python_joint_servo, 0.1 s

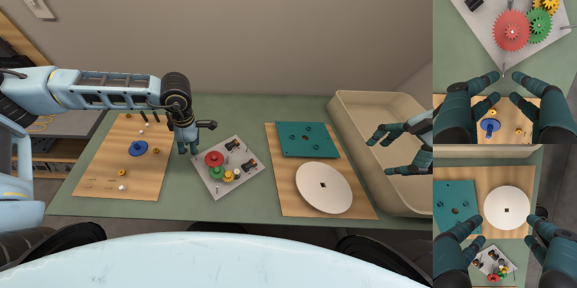R joints 126 102 -100 125 -81 114 26, 311 -415 1038, 0 0 -100, -100 0 0, 64, tips 19 -40 131, 19 40 131, -19 40 131, -19 -40 131. L joints 102 40 -104 119 -85 80 -101, 390 101 925, 1 0 -100, -100 -2 -1, 17, tips 18 17 129, 19 -15 129, -19 -15 129, -19 15 129. Torso joints 663. Base. Camera 123 1 1351, 55 3 -84, 4 -100 0
right.servo_j([2.194, 1.775, -1.748, 2.189, -1.409, 1.995, 0.460])
right.gripper.move(0.064)
right.move_thumb(0.019, -0.040, 0.131)
right.move_index(0.019, 0.040, 0.131)
right.move_middle(-0.019, 0.040, 0.131)
right.move_ring(-0.019, -0.040, 0.131)
left.servo_j([1.788, 0.697, -1.811, 2.082, -1.483, 1.398, -1.758])
left.gripper.move(0.017)
left.move_thumb(0.018, 0.017, 0.129)
left.move_index(0.019, -0.015, 0.129)
left.move_middle(-0.019, -0.015, 0.129)
left.move_ring(-0.019, 0.015, 0.129)
torso.move(0.663)
base.move(0.000, 0.000, 0.000)

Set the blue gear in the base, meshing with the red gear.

right.servo_j([2.193, 1.776, -1.748, 2.189, -1.412, 1.994, 0.458])
right.move_thumb(0.019, -0.040, 0.130)
left.servo_j([1.840, 0.946, -1.865, 2.143, -1.487, 1.421, -1.677])
left.gripper.move(0.026)
left.move_thumb(0.018, 0.021, 0.131)
left.move_index(0.019, -0.021, 0.131)
left.move_middle(-0.019, -0.021, 0.131)
left.move_ring(-0.019, 0.021, 0.131)
